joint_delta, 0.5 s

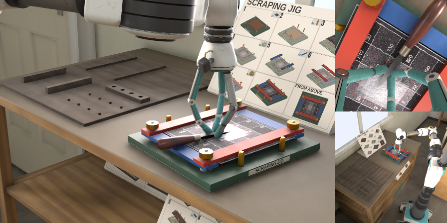R joints 63 85 -71 114 85 -84 -40, 437 -505 49, -3 1 -100, 37 93 0, 6, tips 0 -14 199, 2 5 198, -8 4 199. Torso joints 374. Base. Camera -530 -983 508, 80 49 -36, 52 -85 0

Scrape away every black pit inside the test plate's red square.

R473524517495508514564494t500508498i496494497m506497498 B500501499
